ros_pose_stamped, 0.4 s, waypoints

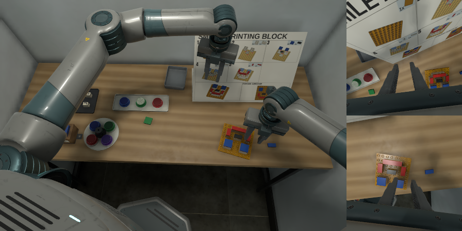R 598 -167 83, 0 1 -100, 27 -96 0, 39. L 705 78 166, 0 0 -100, 26 -96 0, 34. Base. Camera 175 -113 878, 38 28 -88, 55 -83 -3
right_pose: {position: {x: 0.5982, y: -0.1672, z: 0.0832}, orientation: {x: -0.991, y: -0.134, z: -0.002, w: 0.003}}
right_gripper: {position: 0.0390}
left_pose: {position: {x: 0.7049, y: 0.0780, z: 0.1658}, orientation: {x: 0.991, y: 0.133, z: -0.001, w: 0.001}}
left_gripper: {position: 0.0338}
base: {forward: 0.0000, left: 0.0000, turn_left: 0.000}

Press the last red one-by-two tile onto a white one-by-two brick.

right_pose: {position: {x: 0.5296, y: -0.2086, z: 0.1365}, orientation: {x: -0.991, y: -0.134, z: 0.000, w: 0.003}}
right_gripper: {position: 0.0740}
left_pose: {position: {x: 0.7046, y: 0.0776, z: 0.1661}, orientation: {x: 0.991, y: 0.133, z: -0.001, w: 0.001}}
base: {forward: -0.0003, left: 0.0006, turn_left: 0.000}
